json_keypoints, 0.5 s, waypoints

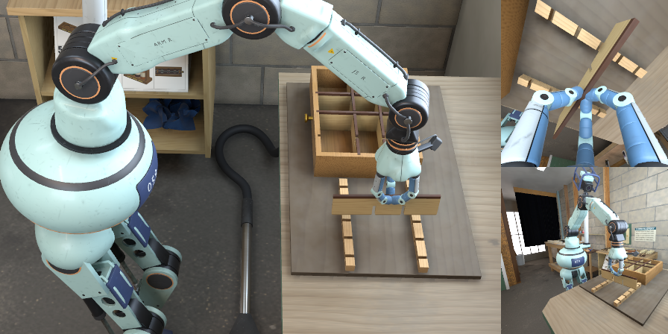R 603 -30 909, 1 -2 -100, 13 -99 2, 1, tips 0 -10 144, 6 5 142, -5 6 143. Base. Camera 463 -1211 2189, -9 69 -72, 99 15 2
{"arm": {"points": [602.0, -27.7, 1028.8, 601.4, -19.4, 908.7, 604.1, -40.1, 909.0], "thumb": [0.0, -10.3, 144.4], "index": [5.5, 5.5, 142.4], "middle": [-4.6, 5.5, 142.6]}, "base": [0.0, 0.0, 0.000]}

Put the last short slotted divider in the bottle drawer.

{"arm": {"points": [578.0, 74.0, 1079.3, 575.4, 98.8, 959.1, 582.2, 48.1, 959.4], "thumb": [0.0, 17.5, 124.1], "index": [-22.7, -13.3, 114.9], "middle": [22.7, -13.7, 114.5]}, "base": [-0.4, -0.2, 0.000]}
